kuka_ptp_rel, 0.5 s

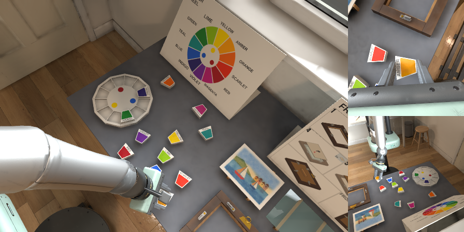R joints -4 36 -13 128 88 -15 145, 485 -135 58, 25 -40 -88, -86 -51 -1, 42. Torso joints 462. Camera 457 -178 771, 29 30 -91, 76 -65 3

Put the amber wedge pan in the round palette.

PTP_REL {A1 2.37, A2 -4.12, A3 9.41, A4 4.85, A5 -25.89, A6 -1.46, A7 9.91}
GRIP(32.5)
